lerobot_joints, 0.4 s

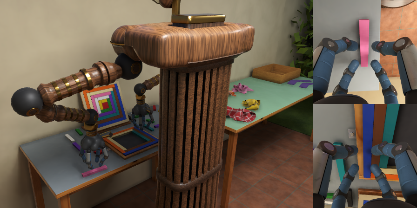R joints 45 73 -121 121 58 -79 42, 471 -145 862, 0 -8 -100, 72 69 -6, 48, tips 0 -34 179, 33 0 178, -1 34 179, -34 0 179. L joints 88 84 -145 142 38 -65 108, 275 354 862, 0 0 -100, -78 -63 0, 47, tips 0 34 179, 34 0 179, 0 -33 179, -34 0 179. Torso joints 454. Base. Camera -905 949 1715, 70 -62 -36, -66 -75 1
{"right_j1.pos": 44.6, "right_j2.pos": 73.0, "right_j3.pos": -121.3, "right_j4.pos": 121.1, "right_j5.pos": 57.7, "right_j6.pos": -78.5, "right_j7.pos": 41.9, "right_grip.pos": 25, "right_thumb_x.pos": 0.0, "right_thumb_y.pos": -34.0, "right_thumb_z.pos": 178.6, "right_index_x.pos": 33.1, "right_index_y.pos": -0.4, "right_index_z.pos": 178.4, "right_middle_x.pos": -0.6, "right_middle_y.pos": 33.6, "right_middle_z.pos": 178.7, "right_ring_x.pos": -33.6, "right_ring_y.pos": -0.1, "right_ring_z.pos": 178.7, "left_j1.pos": 88.1, "left_j2.pos": 83.9, "left_j3.pos": -145.4, "left_j4.pos": 141.8, "left_j5.pos": 38.4, "left_j6.pos": -64.8, "left_j7.pos": 108.2, "left_grip.pos": 24, "left_thumb_x.pos": 0.0, "left_thumb_y.pos": 33.8, "left_thumb_z.pos": 178.9, "left_index_x.pos": 34.0, "left_index_y.pos": 0.4, "left_index_z.pos": 179.1, "left_middle_x.pos": 0.2, "left_middle_y.pos": -33.3, "left_middle_z.pos": 178.7, "left_ring_x.pos": -33.7, "left_ring_y.pos": 0.1, "left_ring_z.pos": 178.7, "t1.pos": 453.6, "forward.pos": 0.0, "left.pos": 0.0, "turn_left.pos": 0.0}

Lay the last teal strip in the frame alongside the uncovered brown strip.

{"right_j1.pos": 53.0, "right_j2.pos": 76.6, "right_j3.pos": -121.0, "right_j4.pos": 116.5, "right_j5.pos": 62.1, "right_j6.pos": -70.3, "right_j7.pos": 30.3, "right_grip.pos": 25, "right_thumb_x.pos": 0.0, "right_thumb_y.pos": -34.1, "right_thumb_z.pos": 178.6, "right_index_x.pos": 33.1, "right_index_y.pos": -0.6, "right_index_z.pos": 178.0, "right_middle_x.pos": -0.5, "right_middle_y.pos": 34.0, "right_middle_z.pos": 178.8, "right_ring_x.pos": -33.1, "right_ring_y.pos": 0.1, "right_ring_z.pos": 178.8, "left_j1.pos": 88.1, "left_j2.pos": 83.9, "left_j3.pos": -145.4, "left_j4.pos": 141.7, "left_j5.pos": 38.4, "left_j6.pos": -64.8, "left_j7.pos": 108.2, "left_grip.pos": 24, "left_thumb_x.pos": 0.0, "left_thumb_y.pos": 33.8, "left_thumb_z.pos": 178.9, "left_index_x.pos": 34.2, "left_index_y.pos": 0.5, "left_index_z.pos": 179.1, "left_middle_x.pos": 0.2, "left_middle_y.pos": -32.8, "left_middle_z.pos": 178.8, "left_ring_x.pos": -33.9, "left_ring_y.pos": -0.2, "left_ring_z.pos": 178.7, "t1.pos": 454.2, "forward.pos": 0.0, "left.pos": 0.1, "turn_left.pos": 0.0}
